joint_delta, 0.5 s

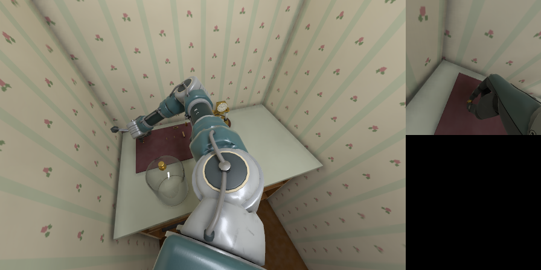R joints 79 62 -114 81 42 -51 118, 580 -463 63, 18 9 -98, 43 -90 -1, 0, tips 15 36 124, 16 56 125, 7 44 66, -10 41 59, -22 40 53. Torso joints 819. Base. Head -73 49. Camera 78 -80 697, 20 -63 -75, -95 -30 0

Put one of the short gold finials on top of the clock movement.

R553698492626489507427500t501507498i501493498m500501498r500501499l500500500 B500500500
